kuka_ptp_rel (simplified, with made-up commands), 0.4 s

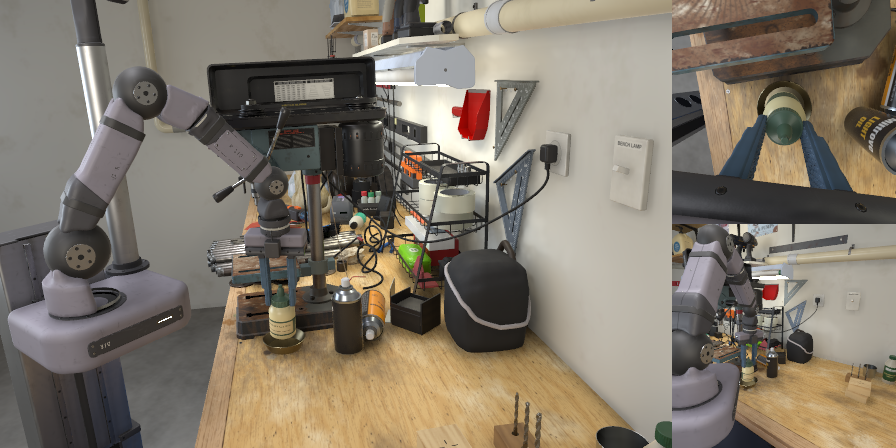R joints -69 22 114 8 42 122, 175 371 1023, -7 6 -100, 85 53 -3, 44. Torso joints 914. Camera 981 -394 1497, -61 74 -27, 78 62 -5

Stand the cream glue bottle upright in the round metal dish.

PTP_REL {A1 0.08, A2 1.28, A3 0.43, A4 0.27, A5 -1.68, A6 -0.43}
GRIP(33.5)
